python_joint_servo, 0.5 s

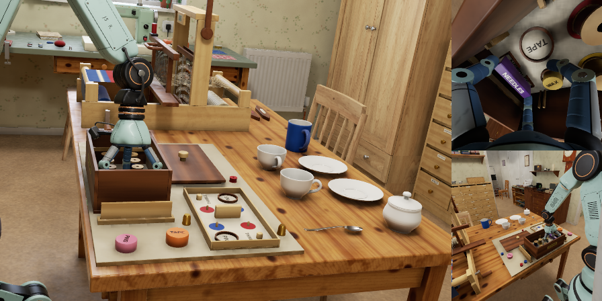R joints 13 4 131 -21 36 -14, 304 -141 50, -6 -25 -97, 94 31 -14, 91, tips 0 -59 146, 39 23 146, -47 31 147. Torso joints 114. Base. Camera -51 -1200 524, 47 83 -31, 88 -45 12
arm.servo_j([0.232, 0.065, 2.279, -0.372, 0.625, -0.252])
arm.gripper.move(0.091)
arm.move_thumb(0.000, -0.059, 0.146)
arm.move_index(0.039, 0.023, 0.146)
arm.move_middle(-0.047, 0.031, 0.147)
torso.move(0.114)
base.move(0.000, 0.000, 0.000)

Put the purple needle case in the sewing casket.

arm.servo_j([0.328, 0.060, 2.277, -0.116, 0.582, -0.554])
arm.gripper.move(0.076)
arm.move_thumb(0.000, -0.053, 0.146)
arm.move_index(0.040, 0.023, 0.146)
arm.move_middle(-0.042, 0.024, 0.147)
